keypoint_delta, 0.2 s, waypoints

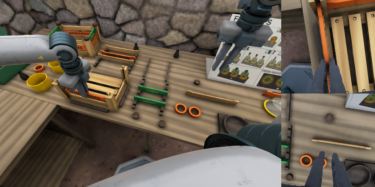R 318 342 374, 0 100 0, 96 0 -28, 18. L -266 474 335, -14 99 4, 28 0 96, 7. Base. Head -18 54. Camera 559, 0 81 58, 100 0 0

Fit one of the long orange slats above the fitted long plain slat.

R500500500 L500514499504500511498500490 B500500500
